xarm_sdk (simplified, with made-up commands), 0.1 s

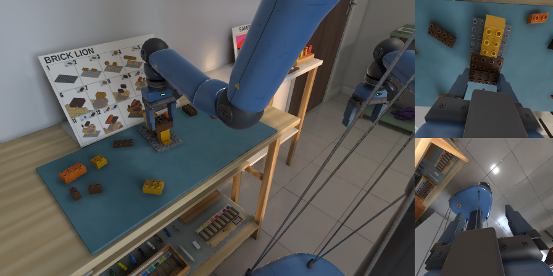R 246 -251 92, 0 0 -100, -21 -98 0, 94. L 498 345 84, 0 0 -100, 21 -98 0, 62. Camera -216 516 539, 74 -34 -58, -41 -91 2
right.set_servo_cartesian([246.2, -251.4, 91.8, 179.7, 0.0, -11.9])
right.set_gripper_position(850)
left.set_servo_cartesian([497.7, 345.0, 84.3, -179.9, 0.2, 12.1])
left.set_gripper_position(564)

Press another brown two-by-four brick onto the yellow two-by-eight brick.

left.set_servo_cartesian([496.4, 344.9, 76.0, -179.9, 0.2, 12.0])
left.set_gripper_position(474)
